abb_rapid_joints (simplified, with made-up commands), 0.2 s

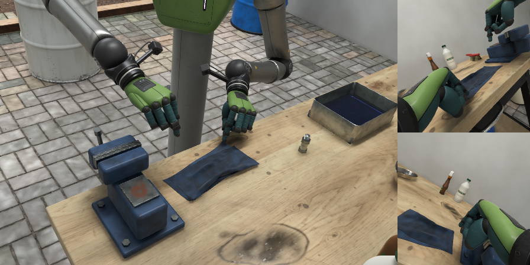R joints 86 13 -101 73 112 -12 -15, 635 164 1030, 12 50 -86, 49 72 49, 0, tips 21 44 80, 17 47 124, 6 44 75, -10 41 66, -22 38 60. L joints -15 19 -10 131 -30 -52 62, 477 255 924, 62 -2 -78, -71 -44 -55, 0, tips 21 -43 81, 18 -44 123, 6 -43 74, -10 -40 66, -23 -39 59. Camera 1224 361 1518, -77 -19 -62, -30 95 9
T_ROB_R: MoveAbsJ [86.0,13.1,-100.6,72.6,112.4,-11.6,-14.5], v10, fine, tool0;
T_ROB_R: g_MoveTo 0.0;
T_ROB_R: Set_thumb [21.2,44.0,80.3];
T_ROB_R: Set_index [17.3,47.4,124.4];
T_ROB_R: Set_middle [6.1,43.7,74.7];
T_ROB_R: Set_ring [-10.2,40.6,66.1];
T_ROB_R: Set_little [-22.2,38.3,60.2];
T_ROB_L: MoveAbsJ [-15.4,18.5,-9.9,130.7,-29.7,-51.7,61.6], v10, fine, tool0;
T_ROB_L: g_MoveTo 0.0;
T_ROB_L: Set_thumb [21.4,-43.3,80.5];
T_ROB_L: Set_index [17.8,-44.4,123.3];
T_ROB_L: Set_middle [5.9,-43.1,74.5];
T_ROB_L: Set_ring [-10.2,-39.8,66.4];
T_ROB_L: Set_little [-22.6,-39.0,59.4];

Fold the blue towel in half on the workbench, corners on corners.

T_ROB_R: Set_thumb [21.3,43.8,80.7];
T_ROB_R: Set_index [16.9,47.3,124.7];
T_ROB_R: Set_middle [6.0,43.7,74.6];
T_ROB_R: Set_ring [-10.2,40.6,66.0];
T_ROB_R: Set_little [-22.2,38.3,60.1];
T_ROB_L: MoveAbsJ [-16.8,21.4,-7.0,132.8,-25.9,-52.0,61.3], v150, fine, tool0;
T_ROB_L: Set_thumb [21.4,-43.6,80.4];
T_ROB_L: Set_index [18.0,-44.8,123.7];
T_ROB_L: Set_middle [5.9,-43.1,74.4];
T_ROB_L: Set_ring [-10.2,-39.8,66.3];
T_ROB_L: Set_little [-22.8,-38.9,59.7];
